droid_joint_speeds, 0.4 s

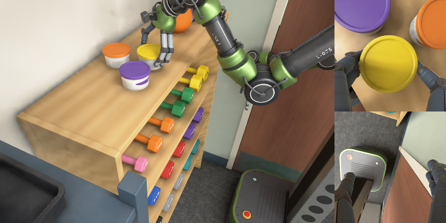R joints 13 -8 82 34 -96 54, 361 -222 804, 2 1 -100, 33 -94 0, 126, tips 0 -75 146, 12 74 147, -12 74 147. L joints 15 33 112 18 -97 141, 650 358 1294, 25 24 -94, 87 -48 11, 76, tips 0 46 145, 12 -47 147, -12 -47 147. Torso joints 790. Camera 319 974 1672, 30 -69 -66, -91 -42 2

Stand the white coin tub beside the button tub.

[0.00, 0.00, 0.00, 0.00, 0.00, 0.00, 0.00, 0.000, 0.000, 0.000, 0.000, 0.000, 0.000, 0.000, 0.000, 0.000, 0.00, -0.03, 0.00, 0.00, 0.03, -0.01, 0.52, 0.000, 0.000, 0.000, 0.000, 0.000, 0.000, 0.000, 0.000, 0.000, 0.000]
